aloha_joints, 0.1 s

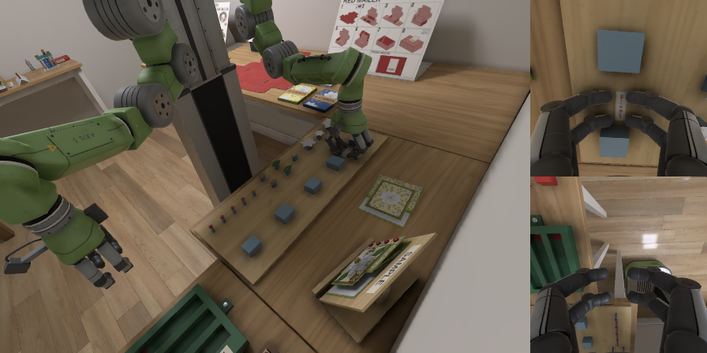R joints 56 -27 96 42 122 147 -115, 299 -514 910, 0 4 -100, -100 -1 0, 22, tips 18 -19 131, 18 19 130, -18 19 131, -18 -19 130. L joints -14 -35 75 64 47 -130 64, 416 114 807, 0 0 -100, -100 -5 0, 15, tips 19 16 131, 18 -16 130, -18 -15 131, -18 16 131. Torso joints 678. Base. Camera 731 -429 1312, -60 43 -67, 70 69 -18
[-0.243, -0.608, 1.304, 1.116, 0.824, -2.273, 1.121, 0.12, 0.019, 0.016, 0.131, 0.018, -0.016, 0.130, -0.018, -0.015, 0.131, -0.018, 0.016, 0.131, 0.979, -0.477, 1.680, 0.729, 2.125, 2.568, -2.015, 0.18, 0.018, -0.019, 0.131, 0.018, 0.019, 0.130, -0.018, 0.019, 0.131, -0.018, -0.019, 0.130, 0.678, 0.000, 0.000, 0.000]

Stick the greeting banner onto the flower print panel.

[-0.244, -0.611, 1.302, 1.119, 0.821, -2.272, 1.114, 0.08, 0.019, 0.013, 0.130, 0.018, -0.013, 0.130, -0.018, -0.013, 0.130, -0.018, 0.014, 0.130, 0.978, -0.477, 1.680, 0.729, 2.124, 2.568, -2.015, 0.17, 0.018, -0.020, 0.131, 0.018, 0.019, 0.130, -0.018, 0.019, 0.130, -0.018, -0.019, 0.130, 0.678, 0.000, 0.000, 0.000]
